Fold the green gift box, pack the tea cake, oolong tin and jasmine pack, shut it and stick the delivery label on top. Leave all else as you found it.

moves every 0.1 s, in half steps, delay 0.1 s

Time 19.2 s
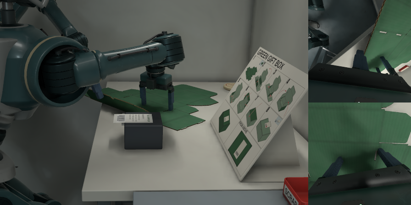C518 R508620615506599510585501448107e514551536 L459608609535594504569472567000e386518643

L554500550483504494500
L550514547484504493500
L545526543485504495500
L528524528
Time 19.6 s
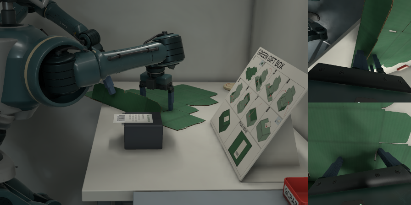C518 R508620615506599510585501448107e514551536 L469610618539592492570476567000e384528649

L511514512
hold
hold
L474494492501500506517e489478493
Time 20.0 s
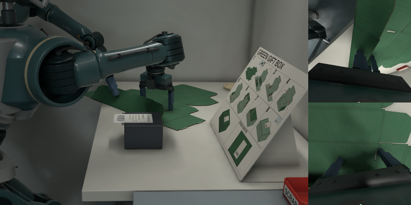C518 R508620615506599510585501448107e514551536 L470611619540591491570477568000e385529650

L444484479504500511531
L427488482507498512500
L424498493508498509535e449500508
L421506503507498508500e436520518
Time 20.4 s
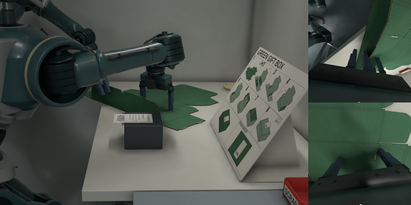C518 R508620615506599510585501448107e514551536 L456608616533594495571479567026e377525649

L423512514504498507527e429534520
L432514530494500506500e413558525
L442518547482502505519e402574522
L456518555478502506500
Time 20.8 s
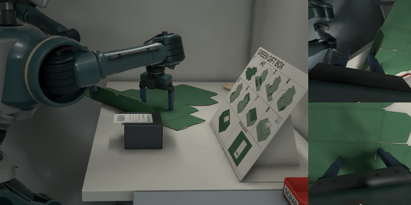C518 R508620615505599510585501448107e514551536 L440611622529595491572484568061e358536654

L473516554482502505514
L507510544490500503500
L535506533497500502518
L550504515
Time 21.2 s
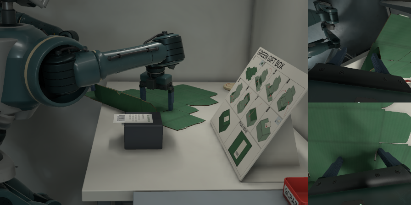C518 R508620615506599510585501448107e514551536 L440613631527595483573491568084e354541655

L553504500
L556502484500498500500
L555502475500498500496
L548502471e557482495
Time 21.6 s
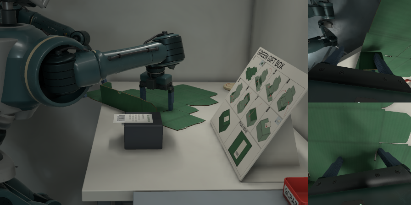C518 R508620615505599510585501448107e514551536 L451613628527595483572491569090e366539655

L539500471500500500483
L529500474
L525500479500500500482
L521500484
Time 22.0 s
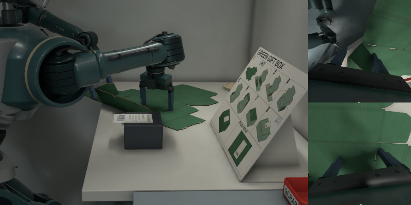C518 R508620615505599510585501448107e514551536 L458613622527595484572491569064e375536654

L515500487500502500481
L514502488
L513502490497500499480
L510500494
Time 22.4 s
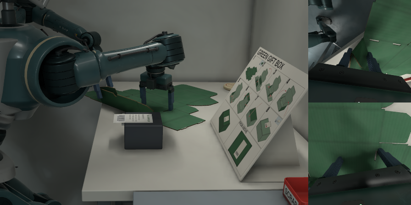C518 R508620615505599510585501448107e514551536 L461612619527595483572491568037e379536653

L507498496500500500480
L505498497
L504496500500500500490
L505494501500500500491
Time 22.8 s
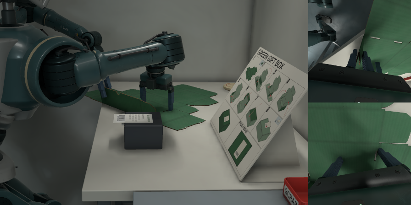C518 R508620615505599510585501448107e514551536 L461612618528595483572491569014e379536653

L504494500500500500493
L501496497
L499496498
hold
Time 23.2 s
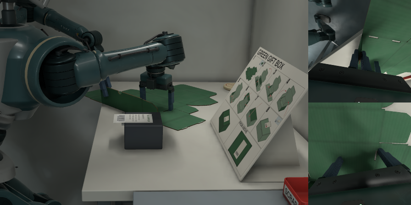C518 R508620615505599510586501448107e514551536 L462611619528595485571490569009e380535653

hold
L502502508497504502515
L503506517497504502530
L499510523
L496508525499500503528
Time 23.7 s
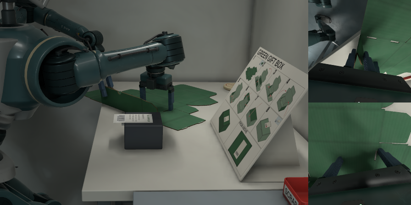C518 R508620615505599510586501448107e514551536 L462612621528595483572491568033e379537654

L490506527
L484504528500500500514
L472498532
L465492539
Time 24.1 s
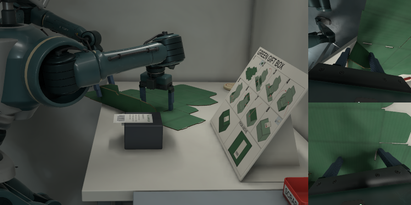C518 R508620615505599510586501448107e514551536 L458612627528595484572491568056e373538655

L465492552500502500500e449504504
L474494563501510502489e464506502
L497500568506536503500
L521508569515564505478
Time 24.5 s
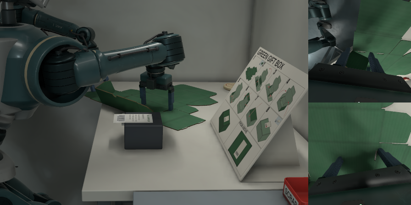C518 R508620615505599510586501448107e514551536 L453610640525595483580490559047e366540656

L535512570517578506500
L540512569517582506485
L541514571518580503500
L542514573518580503487e572512489
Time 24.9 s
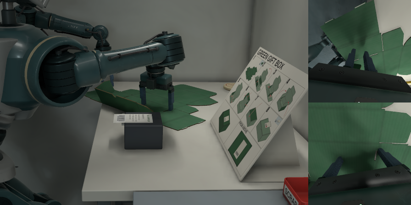C518 R508620615505599510586501448107e514551536 L460612655512598485599489504023e380544655

L540512574519582505500
L542510573519582505486
L543512575519580505500
L541514571518576503500
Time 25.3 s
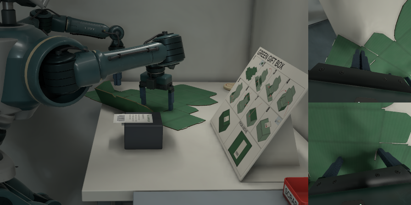C518 R508620615505599510586501448107e514551536 L469615670502600494584496446000e397548651

L530526545513550502500
L517536518507522500500
L507536505
L504530502
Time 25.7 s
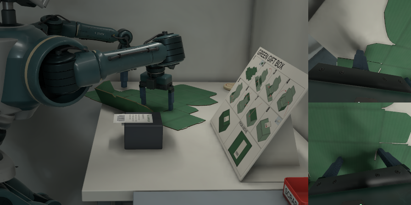C518 R508620615505599510586501448107e514551536 L473621675500600500569500427000e404553649

L504518502500500500500
hold
hold
L504506495
L506504490500498500500
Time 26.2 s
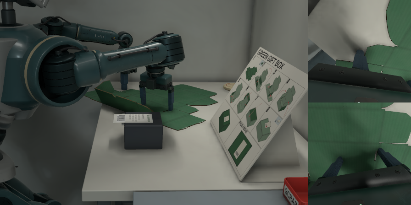C518 R508620615505599510586501448107e514551536 L473622675500600500569500427000e404554649

L512502484
L514500485
L511496491
L511488491
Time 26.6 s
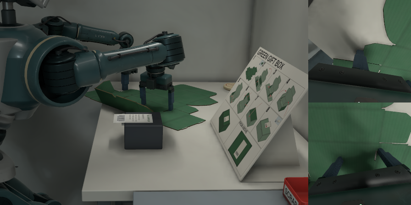C518 R508620615505599510586501448107e514551536 L474622673500600501569501428000e404553648

L511478491
L514470488
L519464485
L524458477
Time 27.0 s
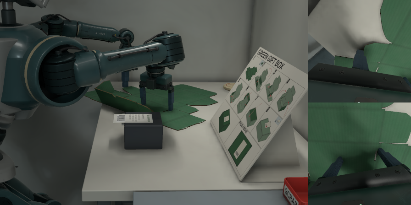C518 R508620615505599510586501448107e514551536 L474616673499600501570501428000e405550648

L533454470
L540458461
L546470455e532480475
L550484451496500498500
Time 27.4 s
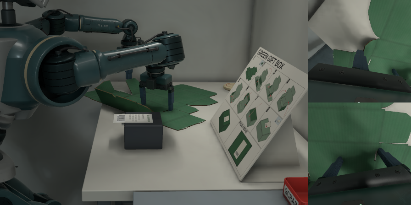C518 R508620615505599510586501448107e514551536 L480605667500600501569501428000e410545644

L552500450492500493500
L552516450486500487500
L547534453483500487500
L544544456483500487500
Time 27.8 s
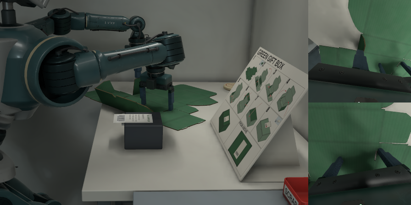C518 R508620615505599510586501448107e514551536 L491605656506600494569491429000e415548641

L538552467485500486500
L530558476488500486500
L517554486490500490500
L509542495492500493500
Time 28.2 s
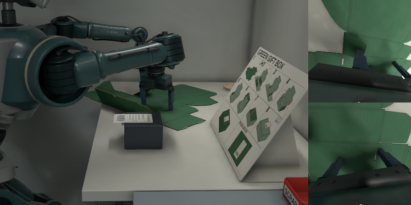C518 R508620615505599510586501448107e514551536 L498616649516597484568478430000e416555641

L504526500
hold
hold
R501496497 L502488496
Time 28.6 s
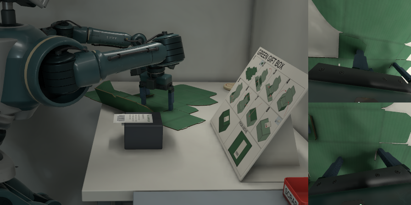C518 R508620615505599510586501448107e514551536 L498619648518597481567474431000e416557641

R504464495497500499479 L502466492500500500510
R523440487 L497450486502502499507
R543438475500500500460 L487454477505504501528
R567454464500500500460 L478474469509508504500
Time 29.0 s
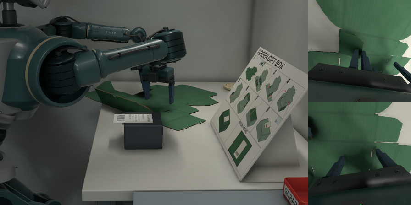C518 R512610612506599509586500448084e515547532 L497610645518597483566475429004e413551643

R579466457500500500460 L470492460514512504540e475464512
R584474457498502501460 L463498455516516504540
R582486462498504501460 L462500453517516506540
R576510475495516503460 L462502453517514506540
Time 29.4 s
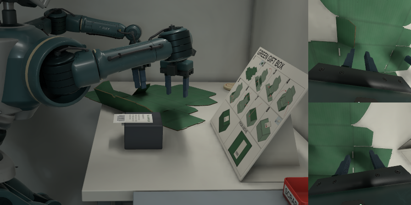C518 R530604603505600508585500447048e519546524 L490609636513599493559486420040e408544645

R570530485492526507460 L462504453517516506540
R565544493489532509461 L465508458516516504540
R560546496490530506500 L470516464514514504540
R537530497495518503500 L481542474508508502500
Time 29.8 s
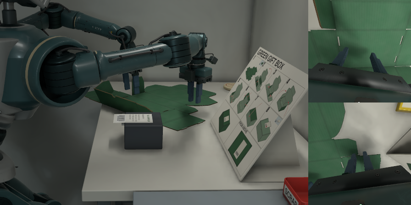C518 R544612601500600501572500431012e517552530 L482611626510599504550498413076e406539645

R513510499 L490562487e511516499
R501500502500502500500 L497562495e515524498
L499546498
L501532502
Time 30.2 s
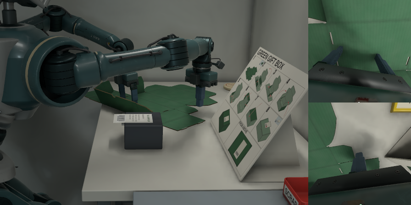C518 R546613601500600500570500428000e517553531 L481620624510599505549499413097e408543645

L499538503
hold
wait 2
R504504502
R505506504
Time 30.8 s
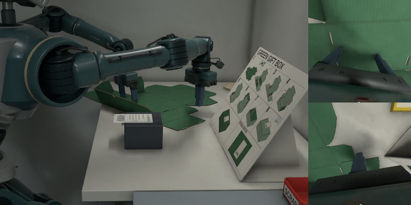C518 R545613600500600500570500428000e517553531 L481621624510599505549499413097e408543645

hold
hold
hold
R499518503
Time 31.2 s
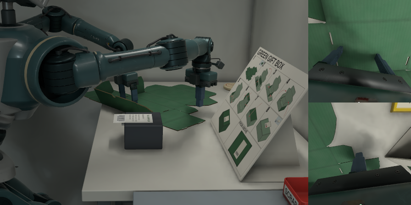C518 R546613601500600500570500428000e517553532 L481621624510599505549499413097e408543645

R496534505
R494542506
R493538508
R491524512
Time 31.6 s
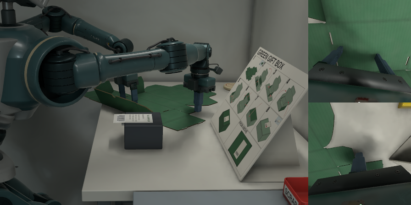C518 R544620601500600500570500428000e517557532 L481621624510599505549499413097e408543645

R489510513
R491500512
R496492509
R496480509
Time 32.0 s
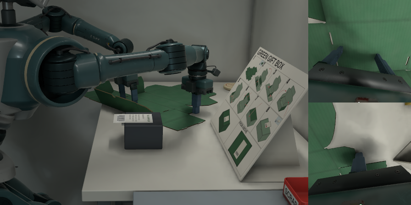C518 R543620602500600500569499428000e516556533 L481621624510599505549499413097e408543645

R493472511501498502500
R488464516
R482456522
R474454531501500502500
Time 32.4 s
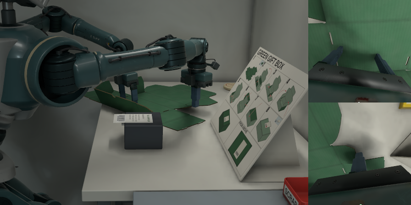C518 R541612604501600500570499428000e515552534 L481621624510599505549499413097e408543645

R465458540
R459468549
R453482555505498504500
R453498555508500509500
